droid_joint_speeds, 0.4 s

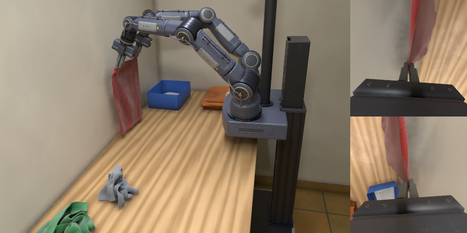R joints -13 47 17 47 -42 72 -63, 687 -102 404, 43 -1 -90, 90 -2 43, 5. L joints -14 46 8 47 -33 69 -71, 692 121 405, 44 -1 -90, -90 2 -44, 4. Torso joints 576. Base. Camera 6 1540 809, 25 -87 -41, -97 -25 -5

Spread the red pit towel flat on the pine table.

[0.03, -0.24, -0.07, 0.67, -0.08, -0.41, 0.31, 0.96, 0.03, -0.25, -0.06, 0.66, -0.07, -0.41, 0.21, 0.95, 0.000, 0.000, 0.000, 0.000]
